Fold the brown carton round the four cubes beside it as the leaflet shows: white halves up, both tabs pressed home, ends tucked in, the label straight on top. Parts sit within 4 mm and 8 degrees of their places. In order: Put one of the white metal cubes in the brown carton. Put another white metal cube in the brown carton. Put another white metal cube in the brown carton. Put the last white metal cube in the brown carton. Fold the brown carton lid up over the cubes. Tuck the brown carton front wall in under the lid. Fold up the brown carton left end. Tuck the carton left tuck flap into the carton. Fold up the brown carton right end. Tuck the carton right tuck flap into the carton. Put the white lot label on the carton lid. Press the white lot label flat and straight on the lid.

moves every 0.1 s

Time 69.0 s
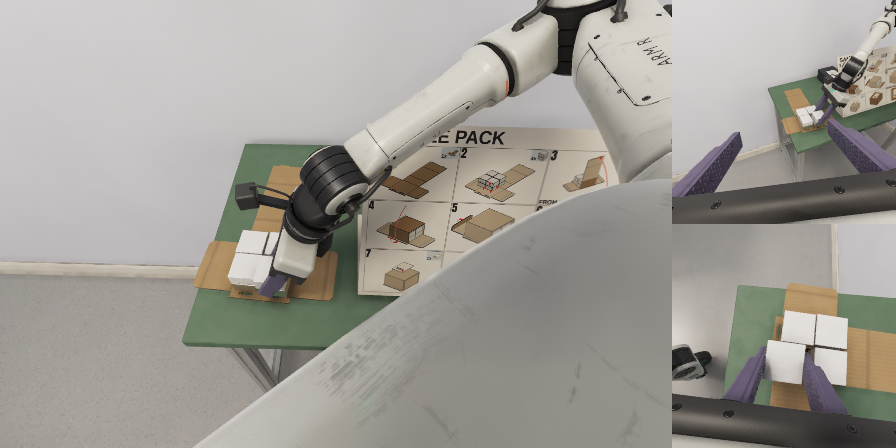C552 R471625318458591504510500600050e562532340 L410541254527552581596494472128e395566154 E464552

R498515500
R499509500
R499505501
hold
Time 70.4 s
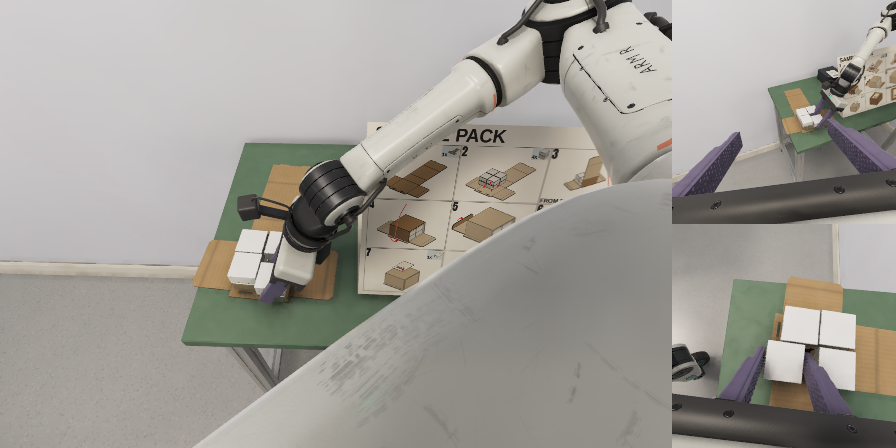C552 R470630318458591504510500600056e561534341 L410541254527552581596493472128e394565154 E464552

R500483500
R500477500
R500478502500500500540
R500484504500500500540e504488499
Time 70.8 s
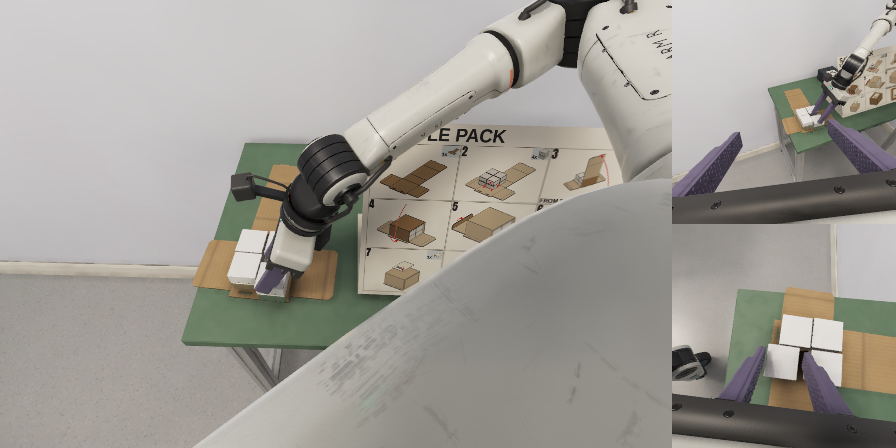C552 R471621319458591504510500600056e563530340 L410541254527552581596493472128e394565154 E464552

R501492507500500500540
R501497509500500500540
R501499509500500500540
R501499509500500500540
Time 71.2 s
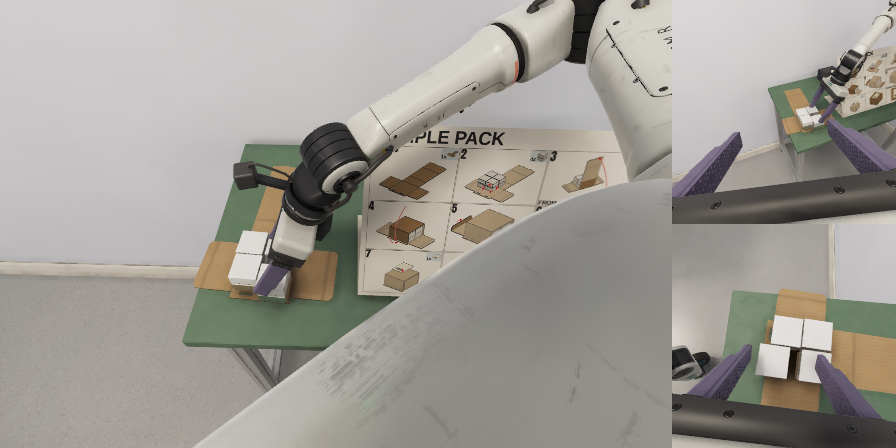C552 R471620322458590504510500600096e565528340 L410542254527552581596494472128e395566154 E464552

R501499509500500500532
R501499510
R501502508
R501508506
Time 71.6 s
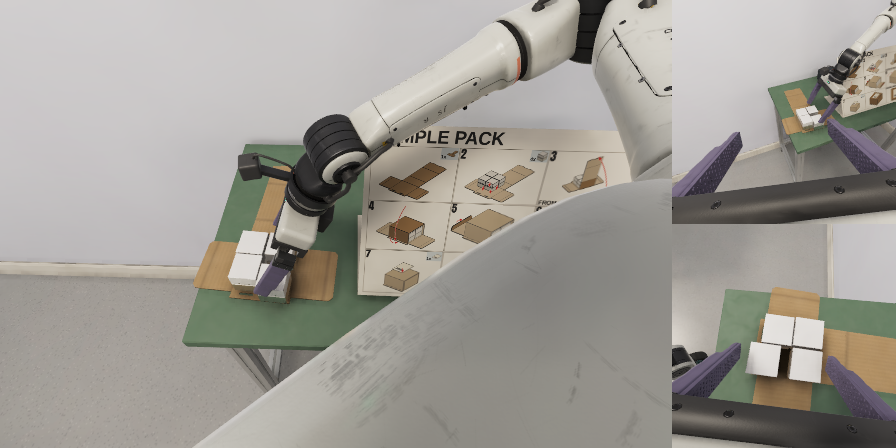C552 R471621326458590504510500600128e566528340 L410542254527552581596493472128e395566154 E464552

R501514504
R500519501
R500521500e493507502
R500520501e492508501
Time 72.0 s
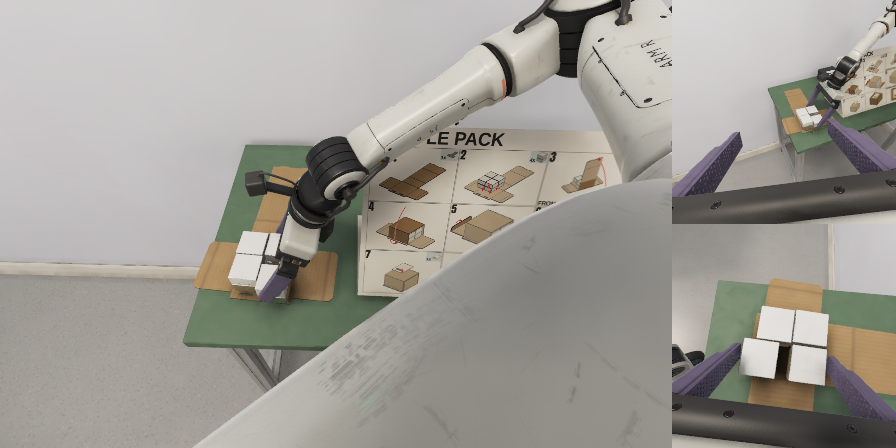C552 R471629327458591504510500600128e565532340 L410542254527552581596494472128e395567154 E464552

R501515504
R501507507
R501500510
R501500509
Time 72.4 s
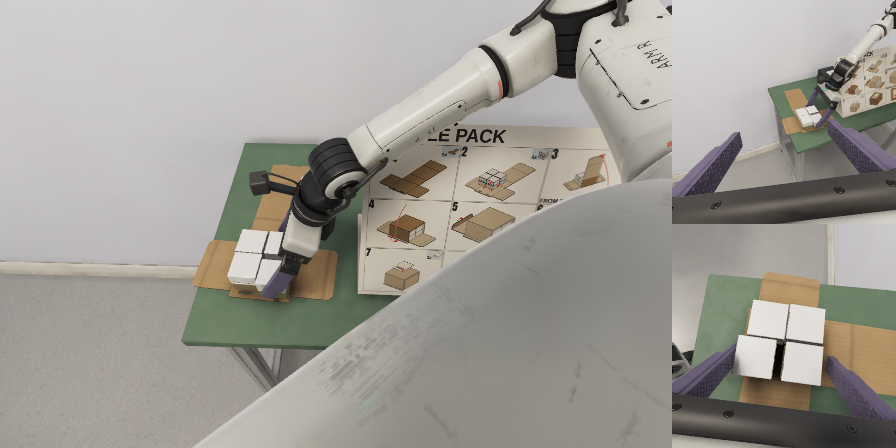C552 R472631330458590504510500600128e564532340 L410541254527552581596493472128e394565154 E464552

R501500508
R501500506
R500500504
hold
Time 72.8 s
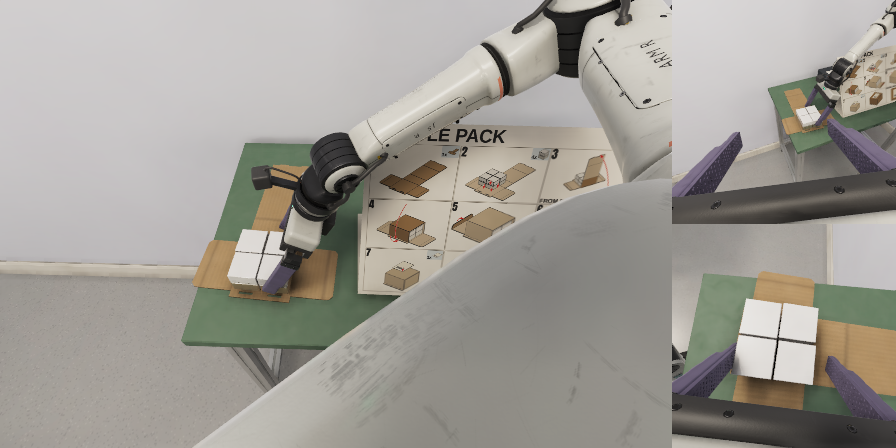C552 R472631332458590504510500600128e565532340 L410541254527552581596494472128e394565154 E464552

hold
hold
R500496498
R500490495
R499479495
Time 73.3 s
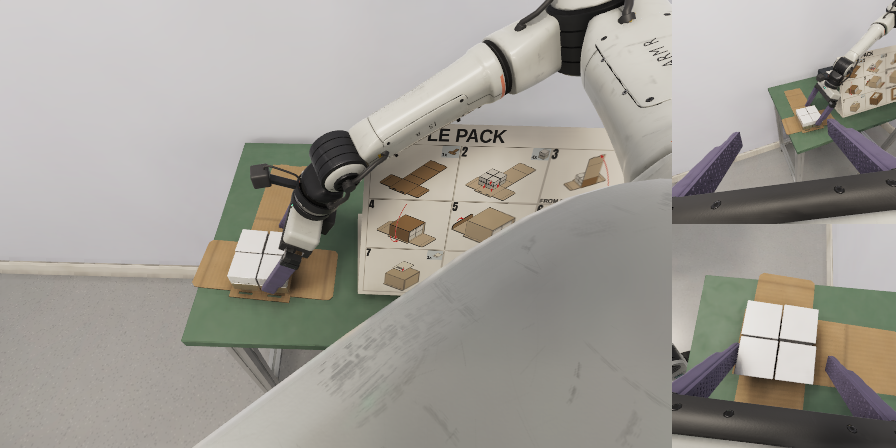C552 R472629331458590504510500600128e565531340 L410541254527552581596493472128e394565154 E464552

R498468496500500500460
R494461497500499501460e503479497
R489457499500499502460
R484453501500499503500
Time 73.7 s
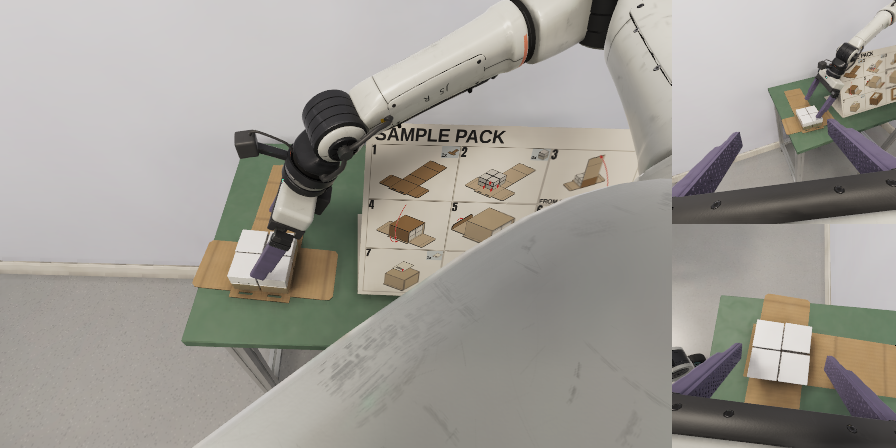C552 R469613330456590504509500600113e567524339 L410541254527552581596494472128e395566154 E464552

R481451503500499503460
R479450503500498504460
R478450502500498504460e494480497
R478450503500498504460
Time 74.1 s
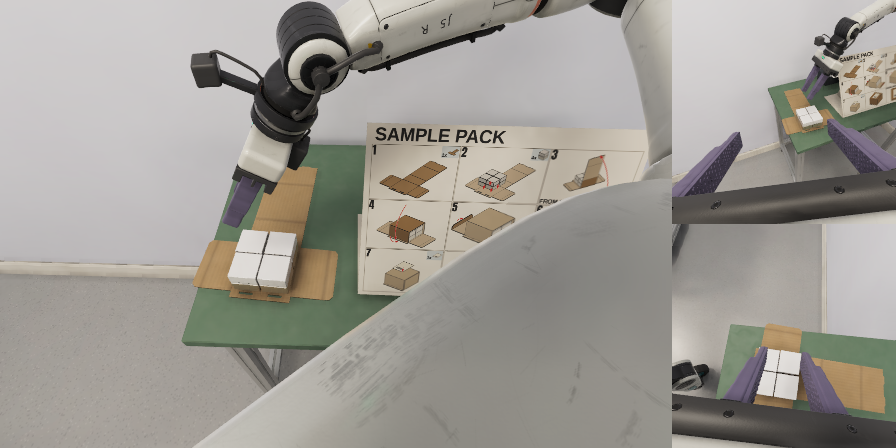C552 R460591331451587503507500600042e566516337 L410541254527552581596493472128e395566154 E464552

R478450503500498504460
R479451503500499505479
R479450503500499505500
R479450503500498504500e489484496
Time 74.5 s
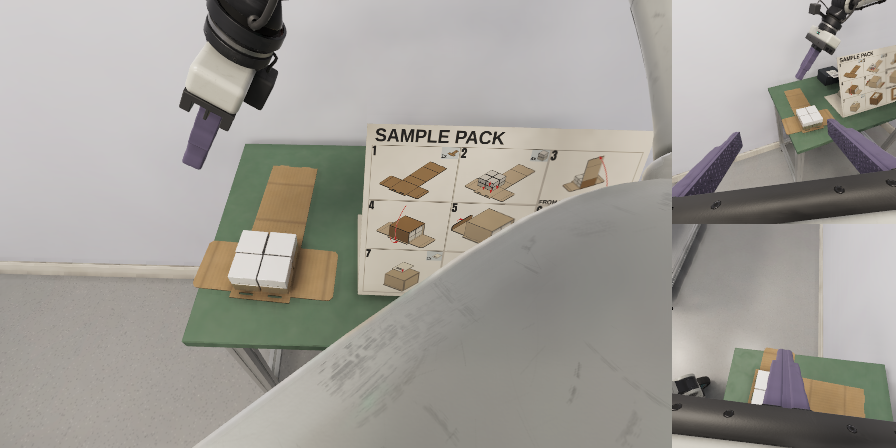C552 R451569332445584502504501600000e563510336 L410541254527552581596494472128e395566154 E464552

R478449503500498504500e487484496
R478449503500499505500e486483495
R479450503501499505500
R479451503501498505500
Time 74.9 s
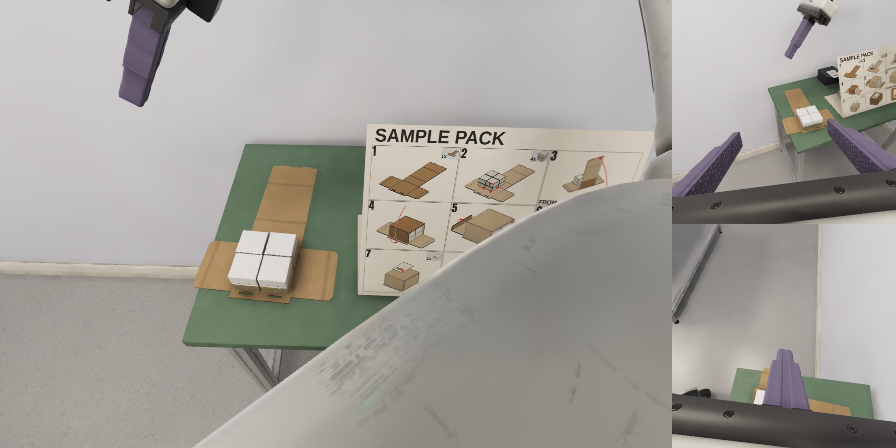C552 R442547333440580501502500600000e557503334 L410542254527552581596494472128e395566154 E464552

R480453503500498504500
R484463503500499503500
R489476501500500503500
R495489501
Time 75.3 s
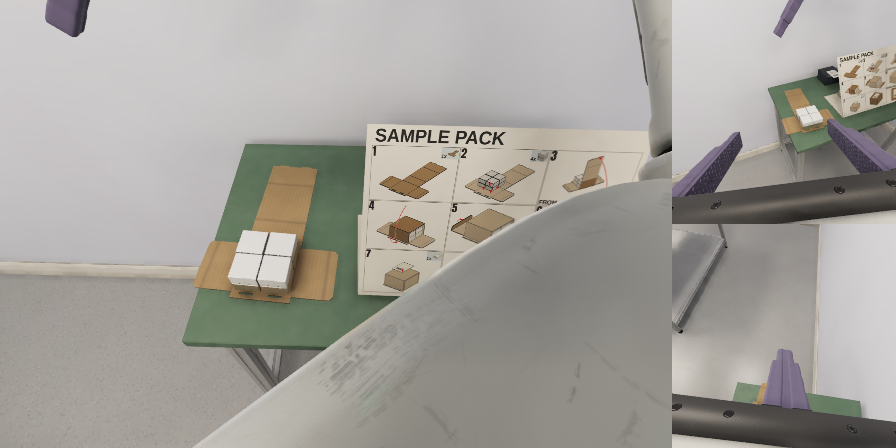C552 R435531334436577499500501600000e550499332 L410542254527552581596494472128e395566154 E464552

hold
hold
R500500500
B500500499
B500500492
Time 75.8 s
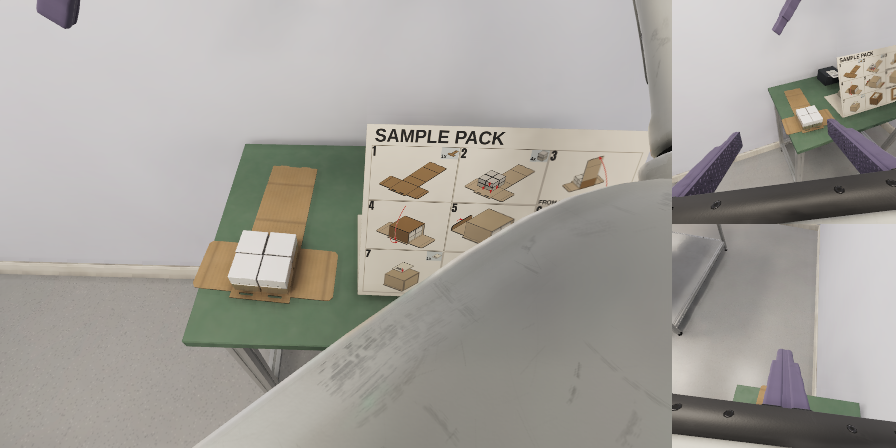C552 R434530334436577500500501600000e550499332 L410542254527552581596493472128e395566154 E464552

B500500479
B500500463
R501500501 L501500501 B500500450
R502500501 B500500440
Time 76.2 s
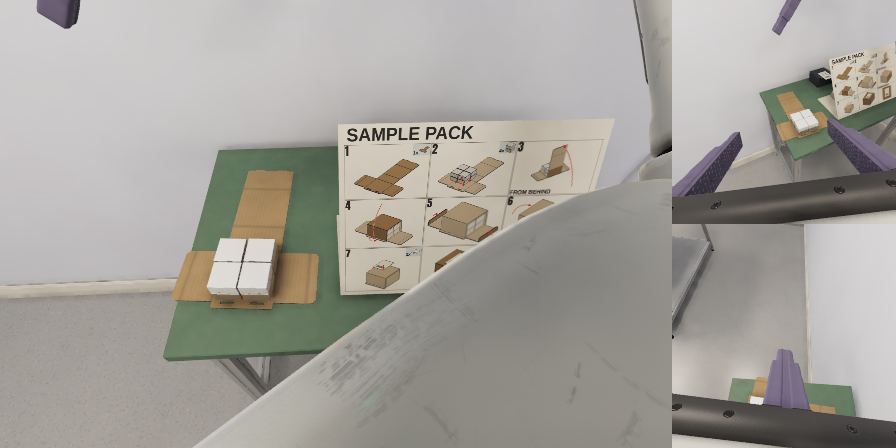C552 R434530334436576500500501600000e550498332 L410542254527552581596493472128e395566154 E464552

L501500501 B500500433
B500500430
B500500430
B500500433
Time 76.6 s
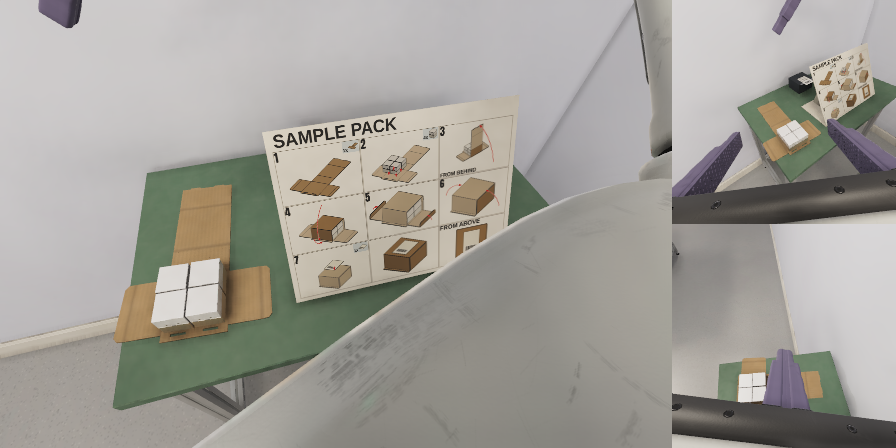C552 R435530335435576500500501600000e554499331 L411542255527552581596493472128e393566157 E464552

R500500500 B500500440
B500500451
B500500464
L499500499 B500500478
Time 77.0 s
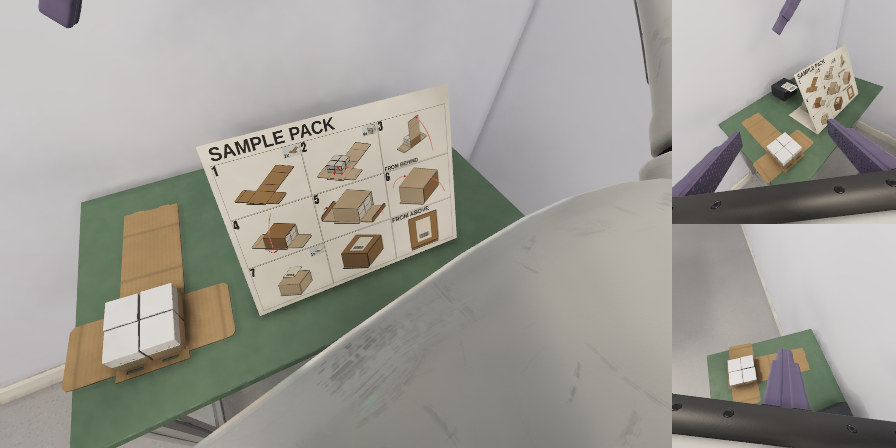C552 R435530335435576500500501600000e551499332 L411542255527552581596493472128e395566154 E464552

R498500499
L499500499
hold
hold
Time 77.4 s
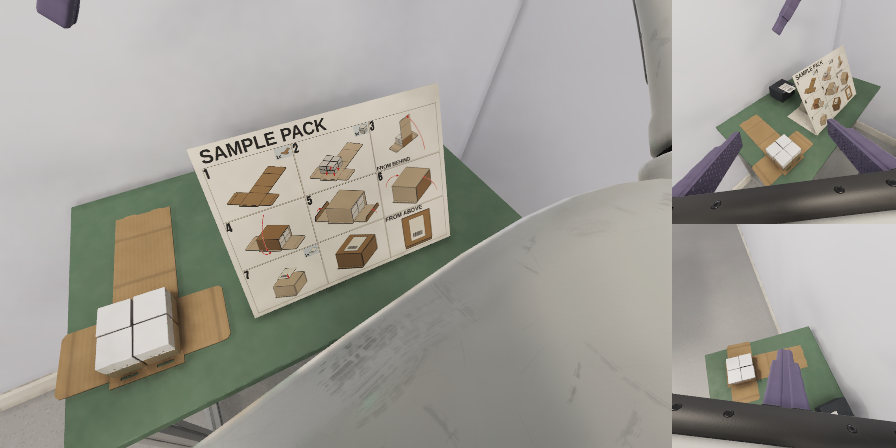C552 R434530334436576500500501600000e550499332 L410542254527552581596493472128e395566154 E464552

hold
R500501500 L500501500
R500505500e500505500 L500505500e500505500
R500512500e500512500 L500511500e500511500
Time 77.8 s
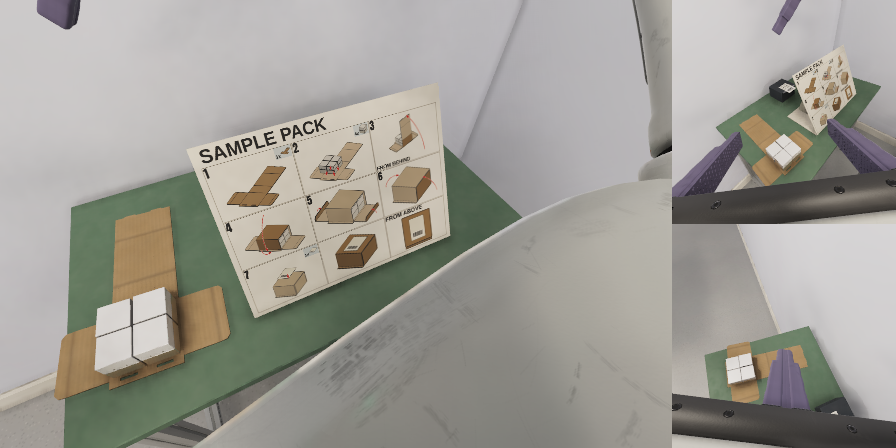C552 R434530334436576500500501600000e550499332 L410542254527552581596494472128e395566154 E464552

R500518500e500518500 L500518500e500518500
R500523500e501522500 L500523500e501523500
R500526500e501524501 L500526500e502526500
R500525500e500523501 L500525500e502525501
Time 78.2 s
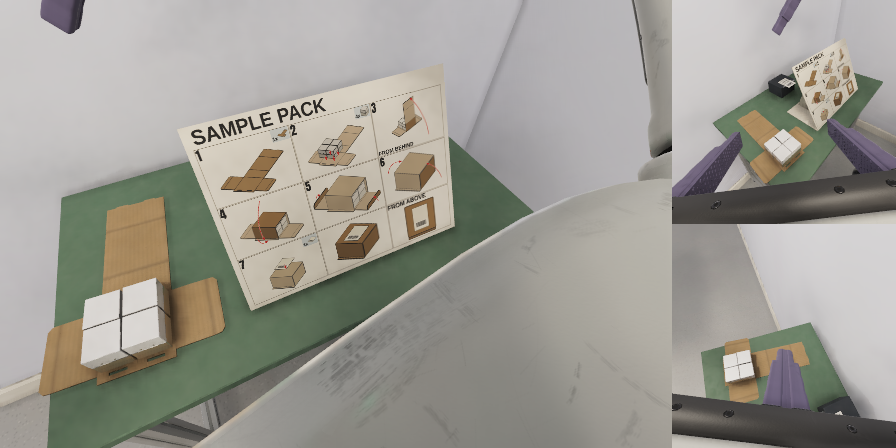C552 R434531334436576500500501600000e550499332 L410543254527552581596493472128e396568154 E464552

R500521500e500521500 L500522500e501522500
R500520500e500520500 L500520500e499519500
R500521500e500521500 L500520500e500520500
R500521500e500520500 L500520500e500520500
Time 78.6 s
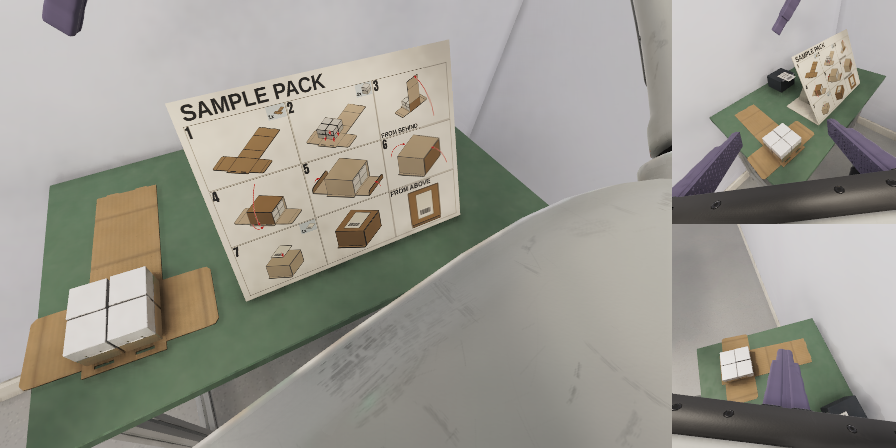C552 R434532334436576500500501600000e550499333 L410543254527552581596493472128e396568154 E464552

R500519500e500519500 L500519500e499519500
R500519500e500520500 L500519500e499519500
R500519500e500520500 L499520500e499520500
R500519500e500520500 L499519500e499518500
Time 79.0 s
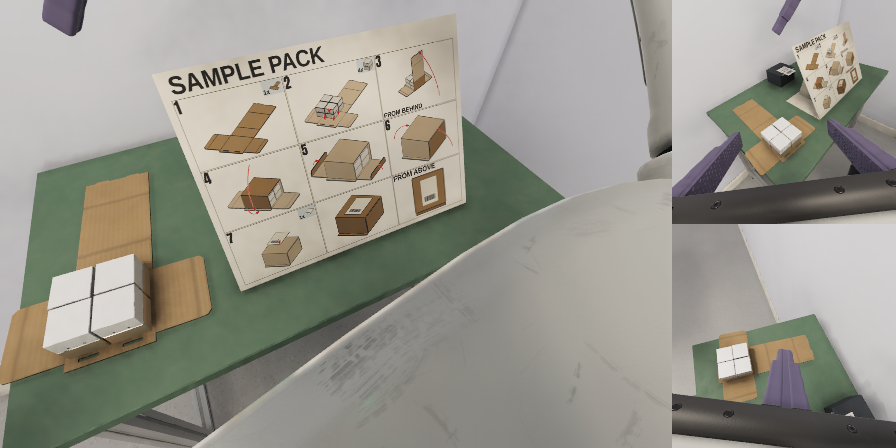C552 R434531335436576500500501600000e551499332 L410543254527552581596493472128e396568154 E464552

R500514500e499518499 L500514500e497513499
R500507500e499510499 Le497506499
hold
hold
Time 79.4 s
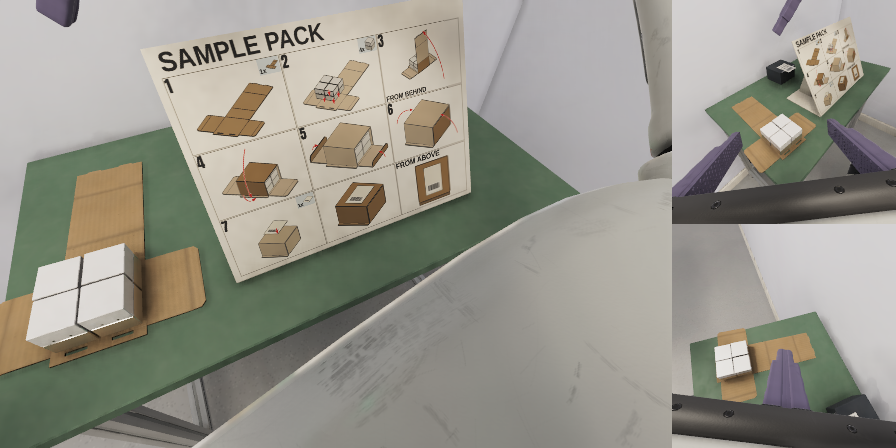C552 R434530334435576500500501600000e550498332 L410541254527552581596494472128e395566154 E464552

L500502500
R500501500
hold
E512499
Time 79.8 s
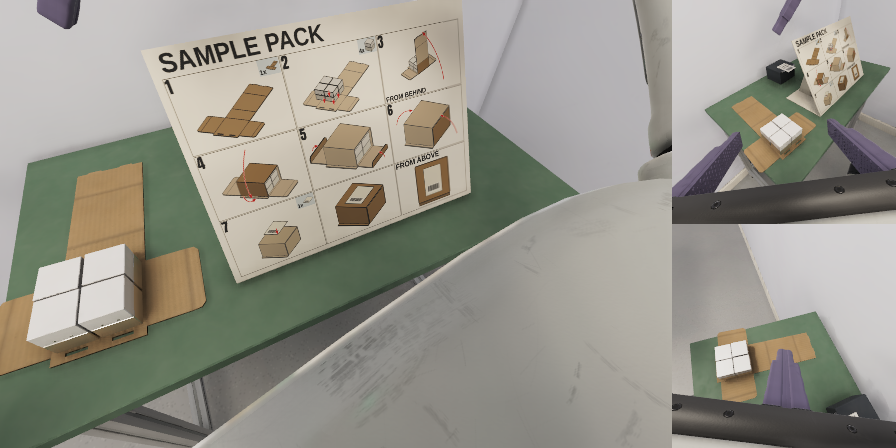C552 R434530334436576500500501600000e550499332 L410542254527552581596494472128e395566154 E464552

E537496
E571491
E602487
E623485
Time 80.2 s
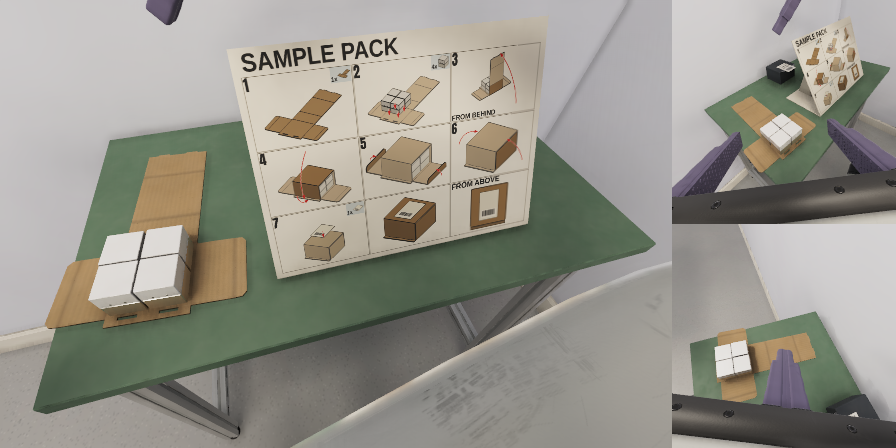C551 R462531347437576515525501597000e573499317 L419542275546552572586494450128e379567182 E478550

E629485
E620486
E595489
E559493
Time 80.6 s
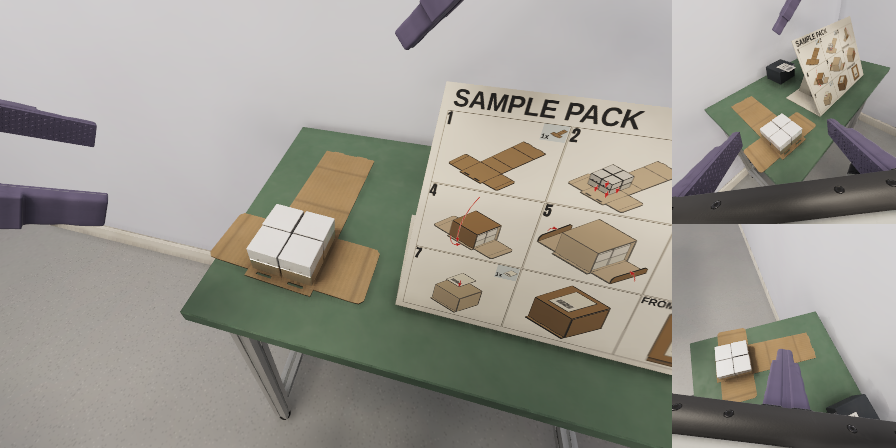C547 R525532350454576545570501571000e606500268 L452543310576552539549493413128e371568249 E508547

hold
hold
hold
hold
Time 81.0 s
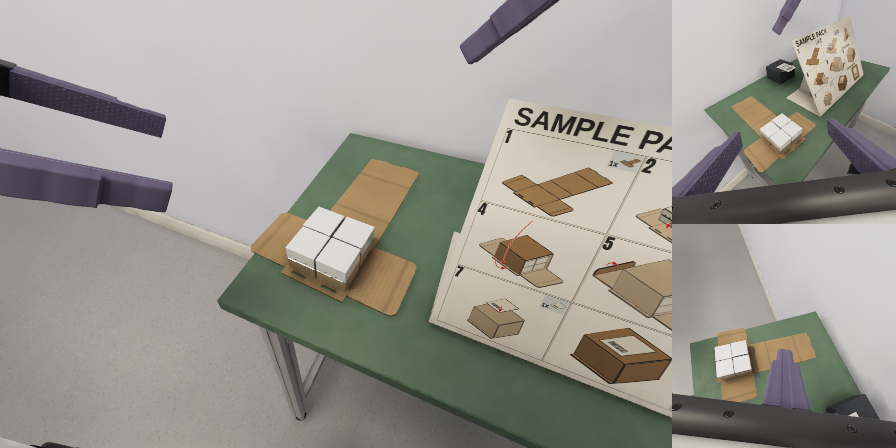C546 R537532347458576549577501564000e610501257 L460544314579552531540493409128e373568262 E514546

hold
hold
R507509495 L504508505499499501500
R514516491 L508518511498498503500
R511512493500500500500 L512529518497496505500
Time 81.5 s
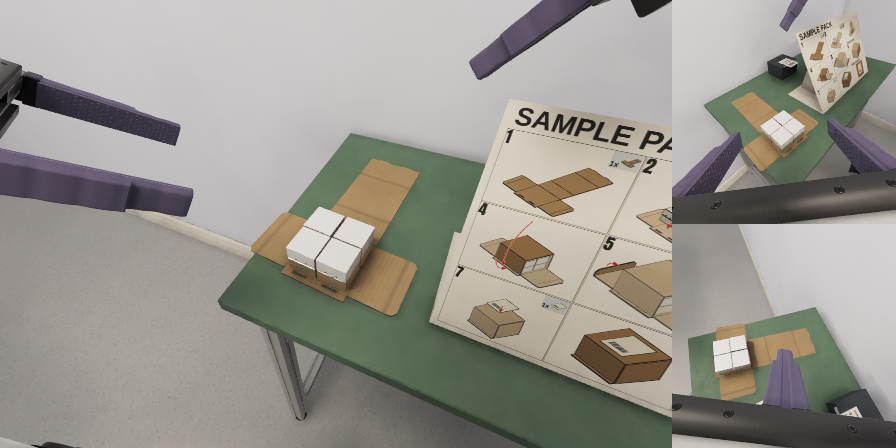C546 R540535345458576549577500564000e613503255 L462547316578554532542493409128e373567261 E514546

L515536524496495506500
R499501500 L517537525495495506500
L517535524495495506500
R501500500 L514527519496495505500e492455508
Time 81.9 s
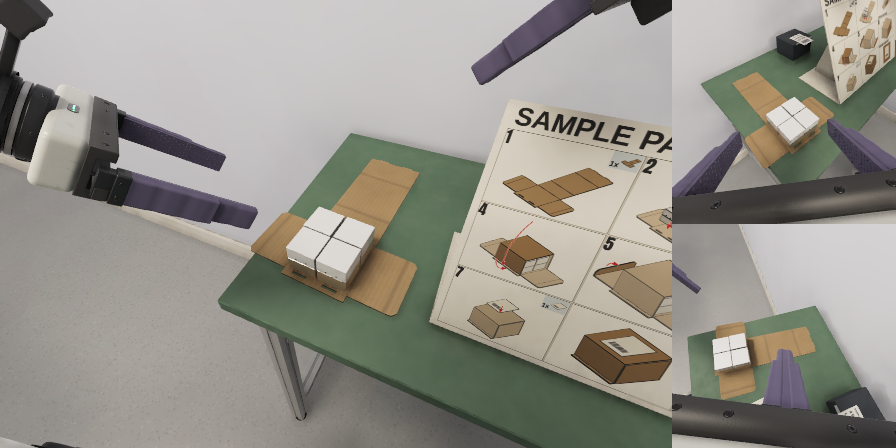C546 R541537345459577549577500564000e614503254 L470565328569565532549490414128e369554263 E514546

L509518514497496503500e499473511
L507512512498496503500e505499516
L508511511498497503500e511517521
L509512510498497503500
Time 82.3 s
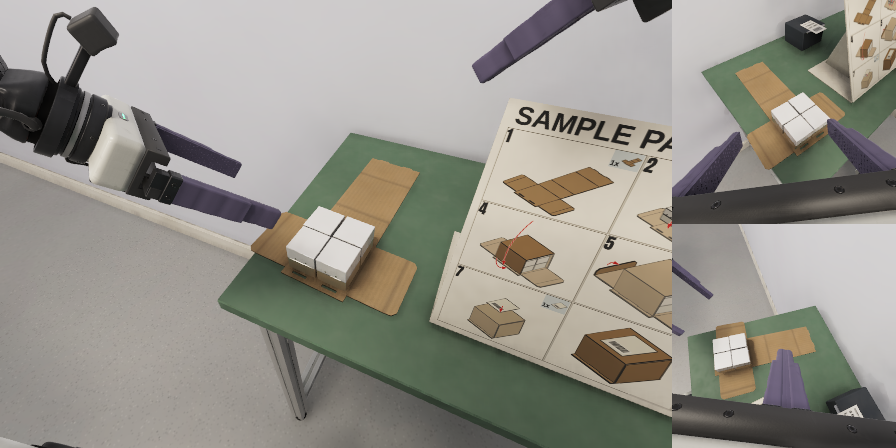C546 R541536345459577549577500564000e614503254 L473571333564569533554489416128e371550270 E514546

L513517514496496505500
L519522519494494507500
L525524523493493509500
L527523523493492511500e547512546
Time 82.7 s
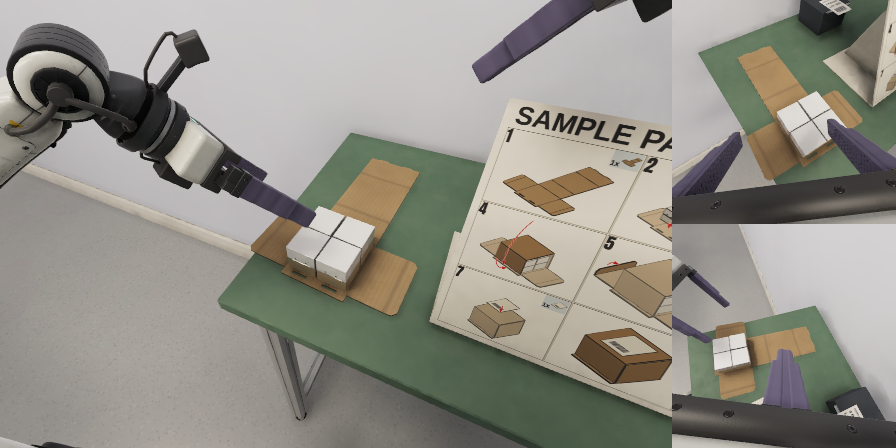C546 R541536345459577549577500564000e614503254 L482580341553579531562488423128e385562287 E514546

L528520523492491511500e549504543
L528517522491490511500
L529516521491490512500
L530514521492490512500
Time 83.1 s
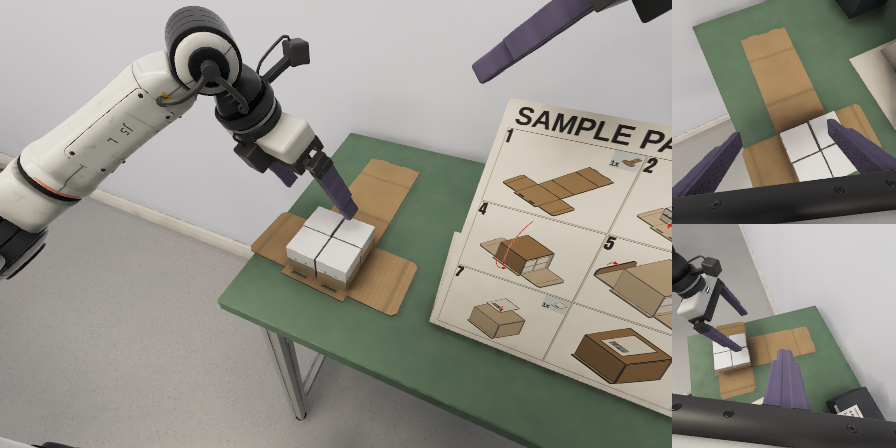C546 R541536345459577549577500564000e614503254 L493587350536589526573490433128e408562305 E514546

L530514521491490512500
L530514521491490511500
L530514521491491511500
L530513521492491511500
